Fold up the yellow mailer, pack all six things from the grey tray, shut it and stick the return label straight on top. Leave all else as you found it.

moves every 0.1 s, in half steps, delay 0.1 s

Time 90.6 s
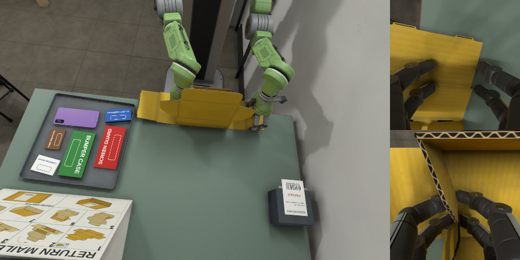C565 R508698363499600500600501497000t518493646i518507646m482506646r482491647e493642438 L581697353500599486512487402054t518536647i518466647m482465647r482536647e582654435

hold
Li500495502m500499500
L499512503
L506500505497498502500
L513484513494498502500
L523476523489498498500i500494501
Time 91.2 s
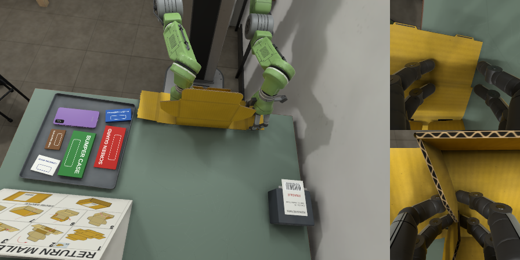C565 R508698363499600500600501497000t518494646i518508646m482506646r482491646e493642438 L582696353500599486513486402056t518536647i518463648m482464647r482536647e582655436

L526474535483496492500i500500499
L529480546480492489500i500503498
L532484551478490486500
L533488552479490483500
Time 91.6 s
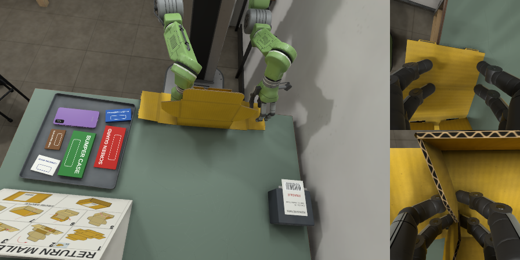C565 R509698363500600500600500497000t518494646i518508646m482506646r482492646e493642438 L588691361506596473516472405057t518536647i518463647m482464647r482536647e583658447

L533492552480490485500
L529496550479490487500
L525500548480490492500
L522508546481490496500
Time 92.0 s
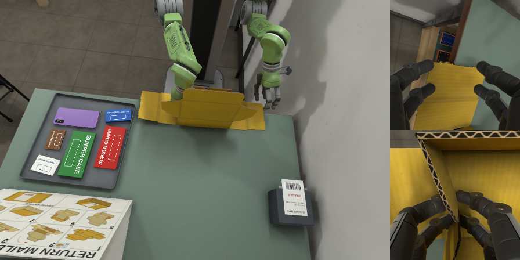C565 R509698363500600500600500497000t518494646i518508646m482506646r482492646e493642438 L594689372518589459519456412056t518536647i518464647m482464647r482536647e583662466

L519514543483492500500
L513520530486494500500
L507526517491496501500
L502528503496498501500
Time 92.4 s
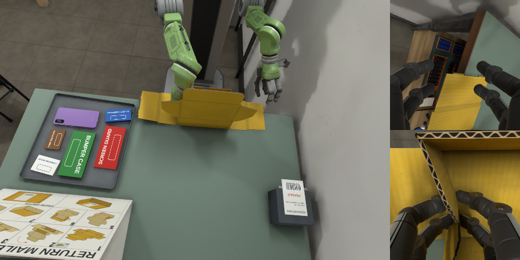C565 R509698363500600500600500497000t518494646i518508646m482506646r482492646e493642438 L598692379521584450523446419056t518536647i518464647m482464647r482536647e583664482

L501530497
L500530493
L500528493
L499516496
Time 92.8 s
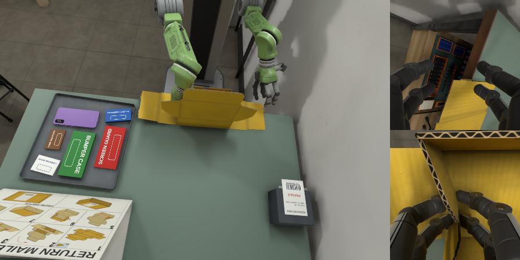C565 R509698363500600500600500497000t518494646i518508646m482506646r482492646e493642438 L598698379521583449523445420056t518536647i518464647m482464647r482536647e582666485

hold
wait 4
L503502501
hold
hold
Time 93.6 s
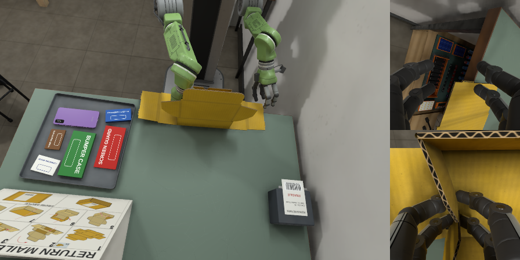C565 R509698363500600500600500497000t518494646i518508646m482506646r482492646e493642438 L598700379521583449523445420056t518536647i518464647m482464647r482536647e582666485

hold
L499500481
L501498463
L502494457
